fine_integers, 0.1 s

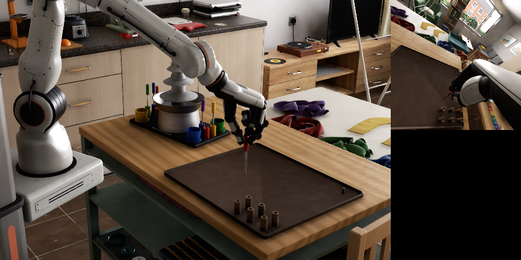R 386 -468 1085, 6 -5 -100, 77 -63 8, 1, tips 22 56 177, 34 76 178, 9 79 178, -14 58 82, -30 58 74. Base. Camera -939 -1165 1703, 78 51 -37, 55 -84 0
38594,-46786,108477,27730,13139,467,73,2163,5563,17680,3376,7640,17838,909,7893,17779,-1365,5803,8246,-3044,5837,7442,0,0,0

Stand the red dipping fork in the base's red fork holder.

41628,-43616,108621,28178,12308,516,0,2248,6523,17392,3235,7196,17695,880,7332,17517,-1469,5887,8082,-3040,5904,7251,18,-2,-2
